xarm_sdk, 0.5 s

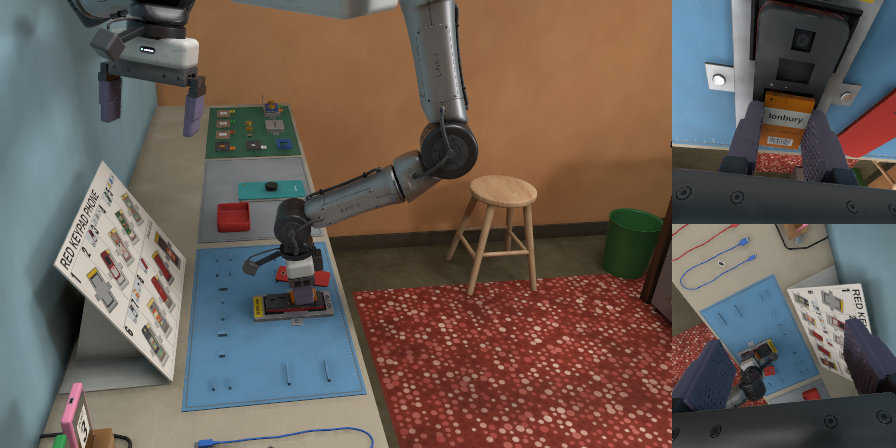R 527 168 517, 20 -3 -98, 52 -84 13, 94. L 176 122 39, -11 4 -99, -70 -72 5, 35. Base. Camera 981 804 771, -71 -53 -48, -61 80 2
right.set_servo_cartesian([527.0, 167.8, 516.7, 172.4, -8.5, 33.1])
right.set_gripper_position(850)
left.set_servo_cartesian([175.9, 121.7, 38.7, 177.1, 6.0, -44.5])
left.set_gripper_position(319)
base.move(0.0, 0.0, 0.0)

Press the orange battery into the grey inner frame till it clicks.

left.set_servo_cartesian([178.6, 122.4, 35.6, 179.1, 2.2, -44.3])
left.set_gripper_position(291)
base.move(-0.1, 0.0, 0.0)
